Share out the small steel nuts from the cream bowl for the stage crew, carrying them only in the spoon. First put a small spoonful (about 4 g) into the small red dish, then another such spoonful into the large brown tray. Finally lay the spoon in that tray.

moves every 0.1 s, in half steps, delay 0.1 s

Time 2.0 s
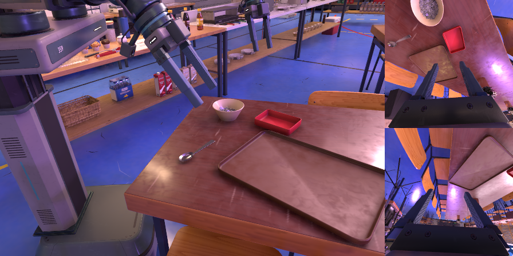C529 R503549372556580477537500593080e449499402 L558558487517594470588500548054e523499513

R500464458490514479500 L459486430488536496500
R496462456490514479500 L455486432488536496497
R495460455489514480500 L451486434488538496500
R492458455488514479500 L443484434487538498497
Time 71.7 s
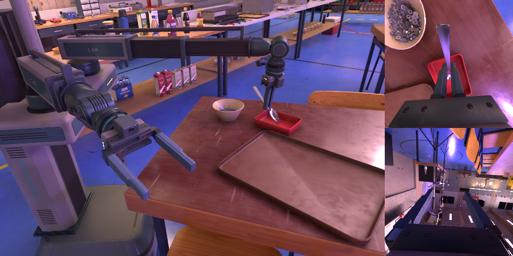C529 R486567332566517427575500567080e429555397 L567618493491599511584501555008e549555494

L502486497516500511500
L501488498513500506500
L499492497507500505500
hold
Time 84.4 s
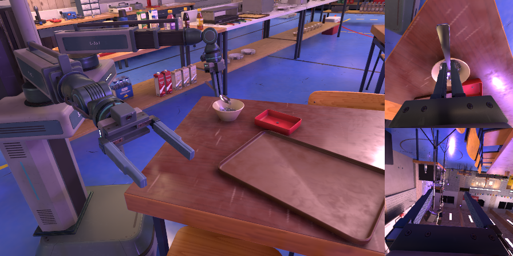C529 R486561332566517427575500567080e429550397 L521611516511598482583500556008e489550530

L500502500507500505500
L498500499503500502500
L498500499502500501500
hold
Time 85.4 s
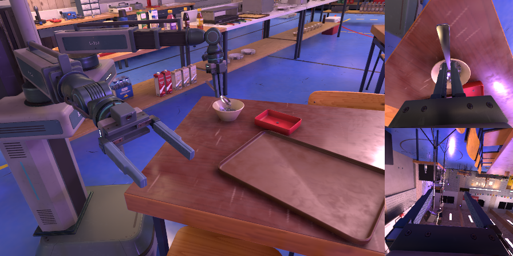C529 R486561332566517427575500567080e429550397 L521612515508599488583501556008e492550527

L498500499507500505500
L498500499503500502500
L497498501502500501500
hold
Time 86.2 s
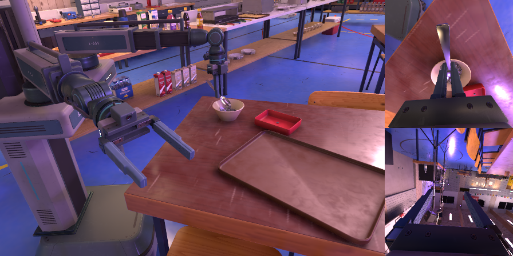C529 R486561332566517427575500567080e429550397 L521612515504600493583501556008e494550524

L500500500507500505500
L500500500507500505500
hold
L497498501502500501500
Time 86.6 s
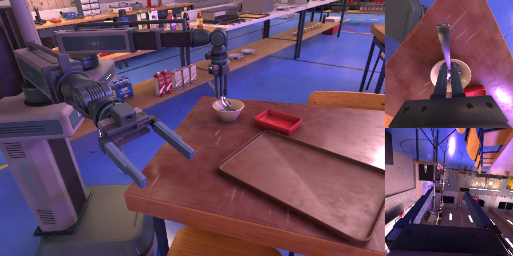C529 R486561332566518427575500567080e429550397 L522612515501600497583501556008e497550521

hold
hold
hold
L499498502502500501500
L500498500503500502500
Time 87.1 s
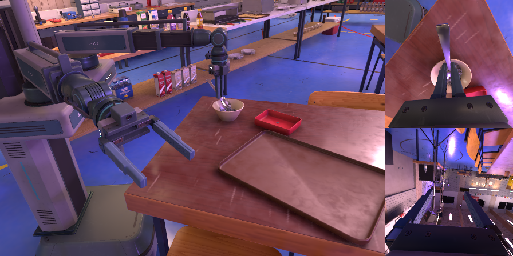C529 R486561332566517427575500567080e429550397 L521612515500600498583501556008e497550521

L501498498507500505500
L501498498508500506500
L500498500507500505500
L499498502505500503500
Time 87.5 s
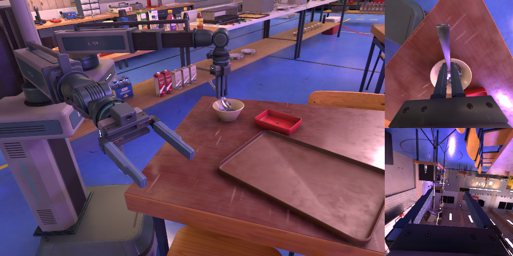C529 R486561332566517427575500567080e429550397 L522612515497600503583501556008e499550518

L497498501
hold
hold
hold
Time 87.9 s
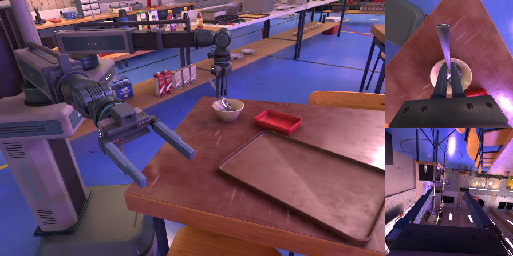C529 R486561332566517427575500567080e429550397 L522612514495600505583501556008e500550517

L499498502502500501500
L500498500503500502500
L500498500506500502500
L501496498508500503500
L499496497508500506500
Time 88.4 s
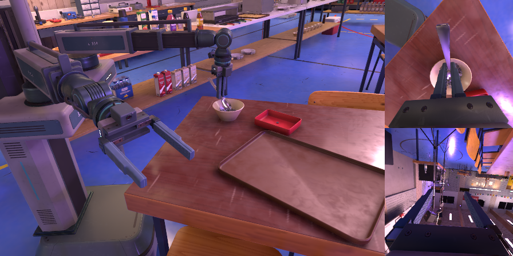C529 R486561332566517427575500567080e429550397 L522612514494600507583501556008e501550515

L499496497508500506500
L500496500507500505500
hold
L499498502502500501500
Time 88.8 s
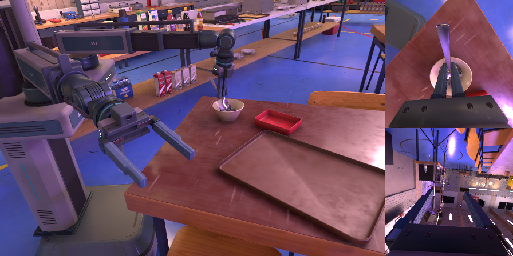C529 R486561332566518427575500567080e429550397 L522612514491599513583501556008e504550512

hold
hold
L496496502503500502500
L495494504508500506500
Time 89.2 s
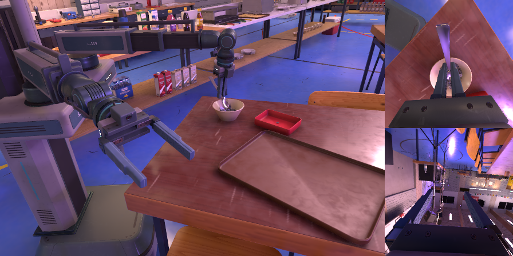C529 R486561332566517427575500567080e429550397 L522612514490599514583501556008e504550511

L494488508516500511500
L492482512523500516500
L489478512525500517500
L489476512525500517500
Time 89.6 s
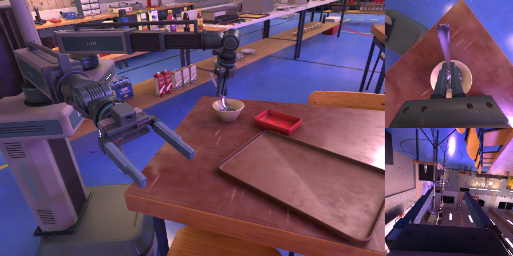C529 R486561332566517427575500567080e429550397 L521610515483595524583501556008e508550507

L492478509520500514500
L495484507513500509500
hold
hold
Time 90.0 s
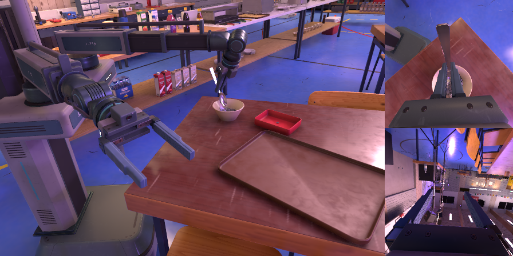C529 R486561332566518427575500567080e429550397 L520606517474589537583501556008e512550501

hold
R497502501 L497502501
R497514501e500518500 L497514501e501518498
R499526502e500530500 L499526502e503530499
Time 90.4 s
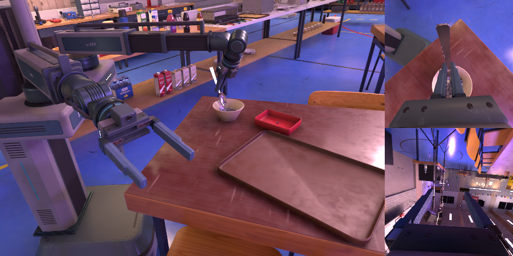C529 R486562332566518427575500567080e429550397 L520606517473589538583501556008e513550501

R499528502e500532500 L499530502e502532501
R499516502e500520500 L499518502e502520501
hold
hold
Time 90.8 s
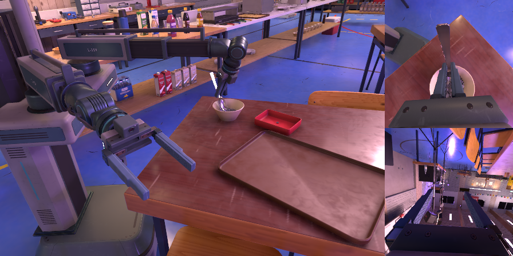C529 R486567332566517427575500567080e429556397 L520611517473589538583501556008e513556501

hold
hold
hold
L500500500498500499500
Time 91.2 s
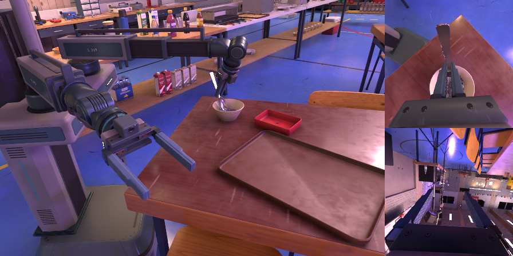C529 R486567332566517427575500567080e429555397 L520611517473589538583501556008e513555501

L500502500497500498500
L499506497493500495500
L502510494490500493500
L505512493487500491500
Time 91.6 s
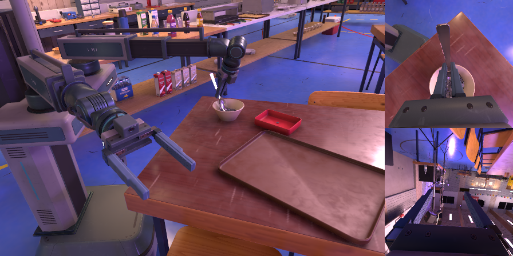C529 R486567332566517427575500567080e429555397 L520612516475591534583501556008e512555502

L506512492485500490500
L507512490485500490500
L505510489485500490500
L504510491485500490500
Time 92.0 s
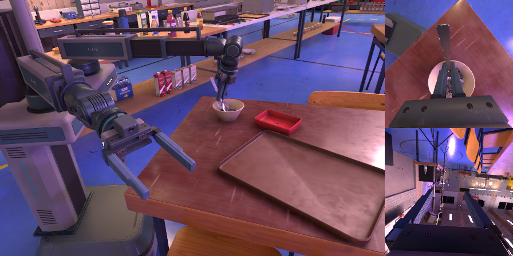C529 R486567332566517427575500567080e429555397 L522615514482595525583501556008e509555505

L505508493485500490500
L503506495485500490500
L502506497484500489500
L502504497484500489500
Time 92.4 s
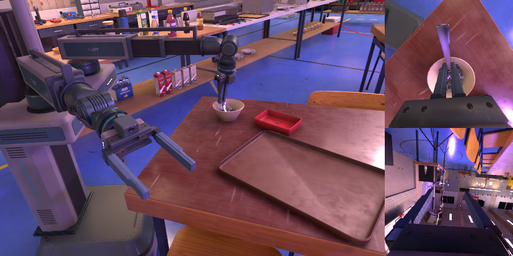C529 R486567332566517427575500567080e429555397 L523617513489598514583501556008e506555509

L502502497485500490500
L501502498487500491500
L498500499487500491500
L498500499487500491500
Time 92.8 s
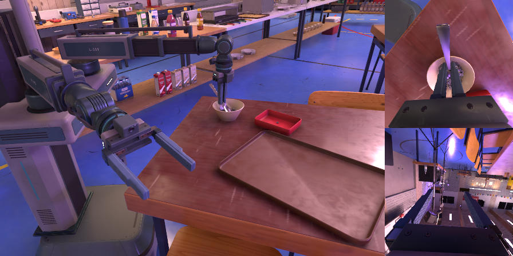C529 R486567332566517427575500567080e429555397 L524618512496600503583501556008e502555515

L499498497488500492500
L500498500488500492500
L500496500488500492500
L500496500488500492500
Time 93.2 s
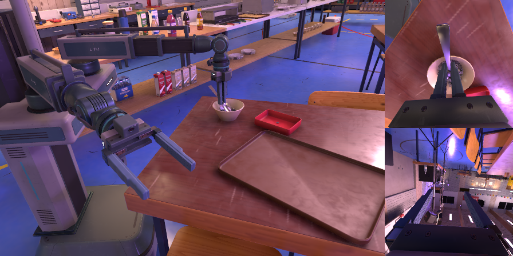C529 R486567332566517427575500567080e429555397 L524618511502600495583501556008e498555519

L500496500490500493500
L500494500490500493500
L500494500488500492500
L498494499488500492500
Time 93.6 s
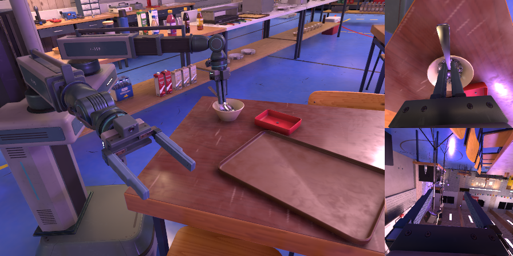C529 R486567332566517427575500567080e429555397 L524618511508599487583501556008e495555523

L498492499490500493500
L500492500490500493500
L499492502488500492500
L497488505487500491500
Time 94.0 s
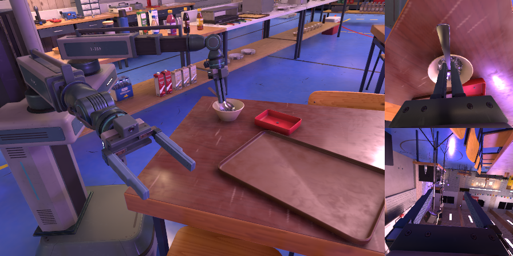C529 R486567332566517427575500567080e429555397 L524616511513597479583501556008e492555527

L495486504484500489500
L494484505484500489500
L494482508484500489500
L494480508482500487500
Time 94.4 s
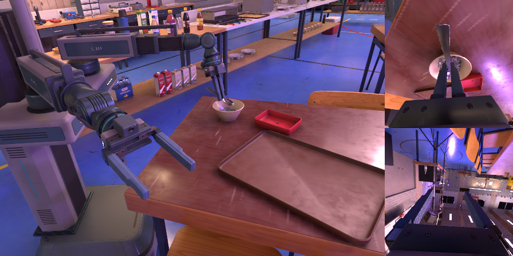C529 R486567332566517427575500567080e429555397 L524614512520593469583501555008e487555533

L493478510482500487500
L492478509484500489500
L494480508487500491500
L497486505490500493500
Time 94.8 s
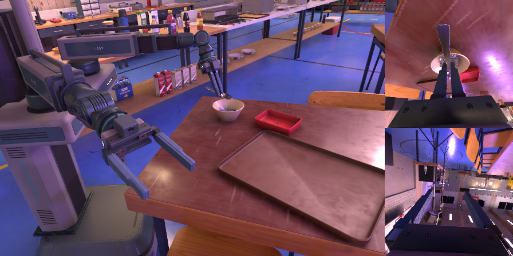C529 R486567332566517427575500567080e429555397 L522610514528586458583500555008e481555540

L498490503493500495500
L496494502
hold
hold
